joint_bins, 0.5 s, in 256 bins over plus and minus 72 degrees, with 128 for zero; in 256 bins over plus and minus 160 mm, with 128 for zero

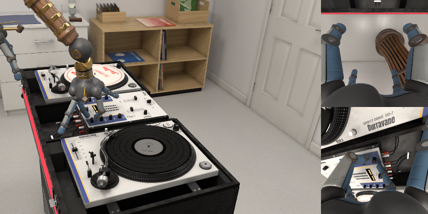R joints -26 108 135 110 96 38 24, 649 -353 14, 15 -4 -99, 29 96 0, 27, tips 0 -23 179, 146 0 157, 0 23 179, -146 0 157. L joints 92 -66 -106 120 -76 -115 64, 496 -46 197, 0 0 -100, 0 -100 0, 195, tips 0 110 179, 110 0 179, 0 -110 179, -110 0 179. Torso joints 469. Camera -405 -970 690, 85 27 -46, 34 -94 8

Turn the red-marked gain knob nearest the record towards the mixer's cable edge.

129 127 129 127 129 127 128 34 128 130 128 128 128 128 128 127 128 128 128 128 128 128 128 128 128 128 128 255 128 128 128 128 128 128 128 128 128 128 128 128 128
